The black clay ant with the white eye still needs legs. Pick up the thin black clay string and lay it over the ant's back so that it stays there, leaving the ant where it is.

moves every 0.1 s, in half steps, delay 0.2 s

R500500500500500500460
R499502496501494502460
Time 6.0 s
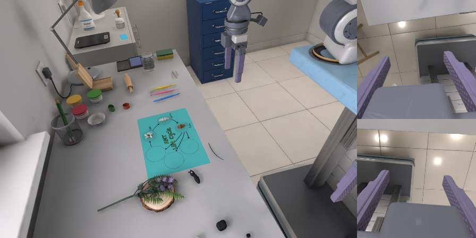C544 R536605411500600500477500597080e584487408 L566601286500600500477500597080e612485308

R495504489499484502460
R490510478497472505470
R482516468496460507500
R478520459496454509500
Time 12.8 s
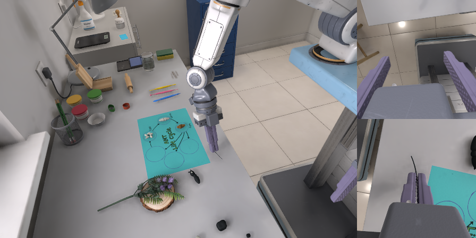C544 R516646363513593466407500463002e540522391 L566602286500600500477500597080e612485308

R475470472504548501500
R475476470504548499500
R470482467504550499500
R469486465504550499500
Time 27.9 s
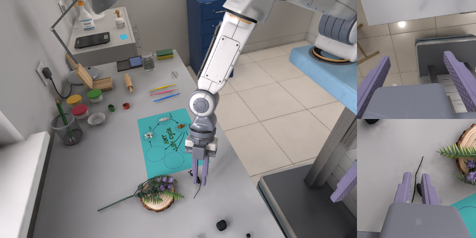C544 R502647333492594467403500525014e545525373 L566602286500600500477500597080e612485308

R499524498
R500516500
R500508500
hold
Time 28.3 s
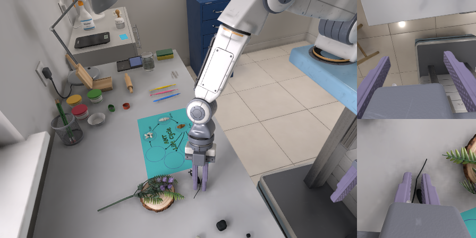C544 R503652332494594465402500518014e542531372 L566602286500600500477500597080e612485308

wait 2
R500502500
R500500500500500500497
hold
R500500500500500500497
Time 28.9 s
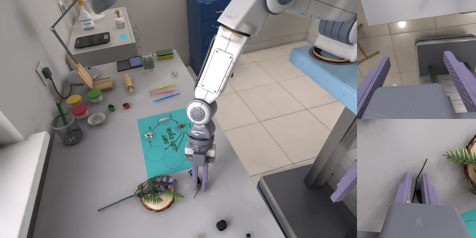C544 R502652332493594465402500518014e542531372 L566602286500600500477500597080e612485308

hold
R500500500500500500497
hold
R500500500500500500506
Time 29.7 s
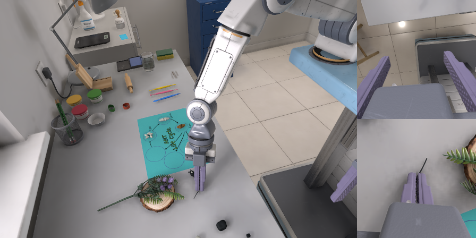C544 R502652332494594465402500518002e542531372 L566602286500600500477500597080e612485308

R500494500
R500486500500502500500
R500478500502510499500
R499470502502522499500
R495468505504534499500
R491468511504542499500
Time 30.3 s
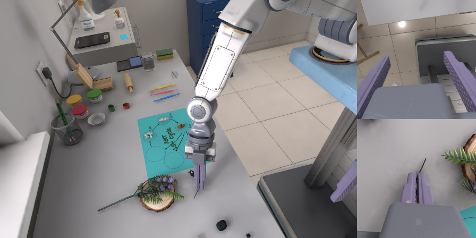C544 R502650332493594466402500521002e543530372 L566602286500600500477500597080e612485308

R484474517506548498500
R481480520505550496500
R477488523505550496500
R478494525505550496500
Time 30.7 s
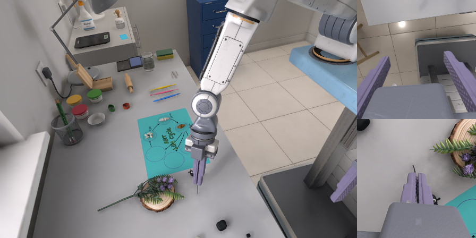C544 R501645334486595471410500543002e546525372 L566602286500600500477500597080e612485308

R479500523505552496500
R485502519503550497500
R489504513503544497500
R493504510502534499500
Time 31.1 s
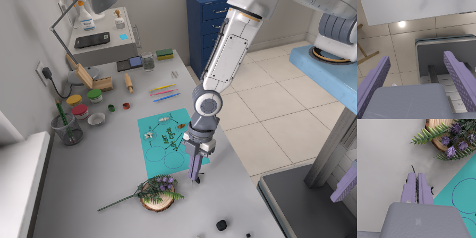C544 R497644338481596478425500566002e547523372 L566602286500600500477500597080e612485308

hold
hold
hold
hold
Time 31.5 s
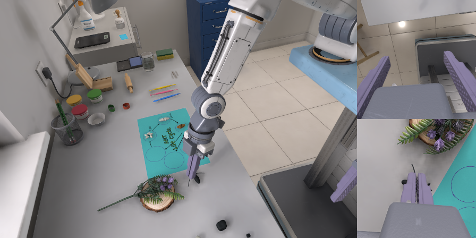C544 R496645339478596482437500578002e547524371 L566602286500600500477500597080e612485308

hold
R500504500
R500510500
R500518500
R500522500
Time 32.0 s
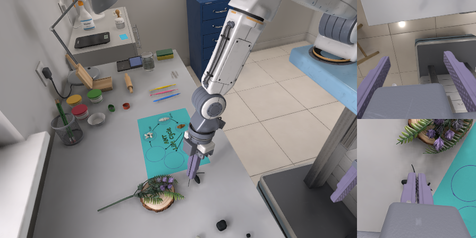C544 R496645339478596483438500578002e547524371 L566602286500600500477500597080e612485308

R500522500
R500520500
R500514500
hold
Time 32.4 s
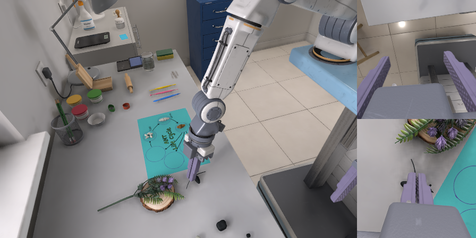C544 R496649339478596483438500578002e546526370 L566602286500600500477500597080e612485308

R500504500
hold
hold
hold
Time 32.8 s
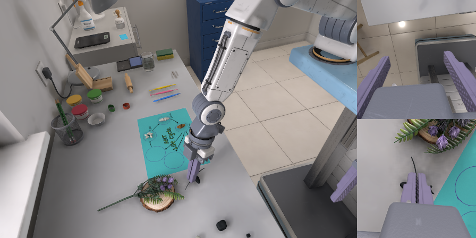C544 R496650339478596483438500578002e545527370 L566602286500600500477500597080e612485308

hold
R500500500499500498514
hold
hold
hold
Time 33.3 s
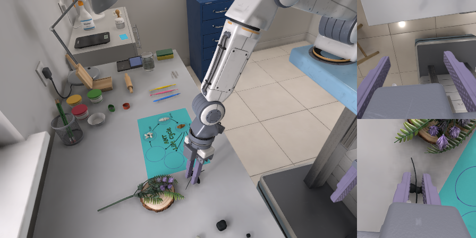C544 R496650339478596483438500578016e545528370 L566602286500600500477500597080e612485308

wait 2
R500496500
R500492500
R500482500
R501474502
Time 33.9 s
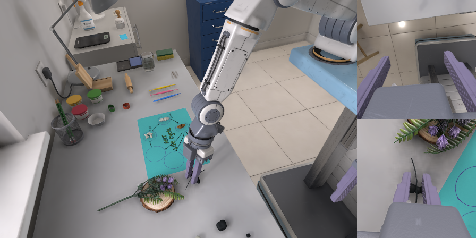C544 R496650339479596482438501578016e545528370 L566602286500600500477500597080e612485308

R503460503
R508444506500500500540
R518428512502500499540
R524414520502500499540
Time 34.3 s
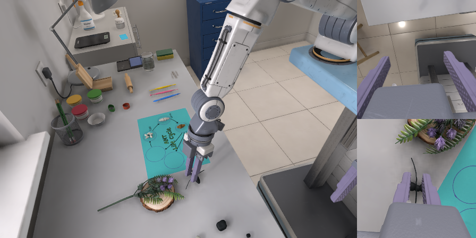C544 R496646339478596482438500578016e546525371 L566602286500600500477500597080e612485308

R532414526500500500524
R535424529
R532442524
R524462518
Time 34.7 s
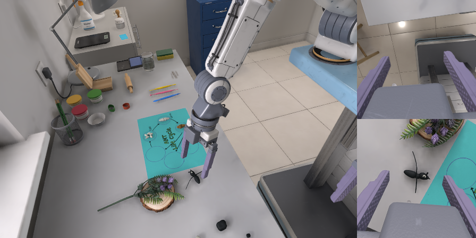C544 R499634342478596483438500578080e552515374 L566602286500600500477500597080e612485308

R513478511
hold
hold
hold
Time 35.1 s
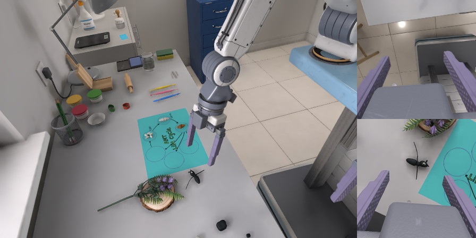C544 R504626345478596482438500578080e557507378 L566602286500600500477500597080e612485308

hold
hold
hold
hold
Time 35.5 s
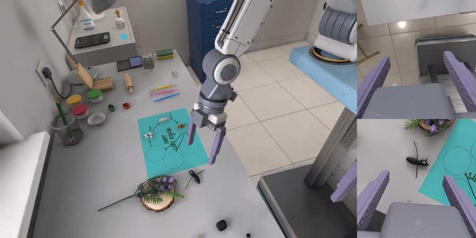C544 R504626345478596482438500578080e558507378 L566602286500600500477500597080e612485308

hold
hold
hold
hold
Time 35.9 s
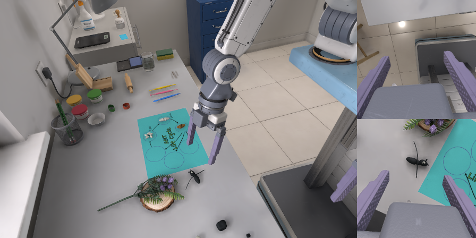C544 R504626345479596482438500578080e558507378 L566602286500600500477500597080e612485308

done
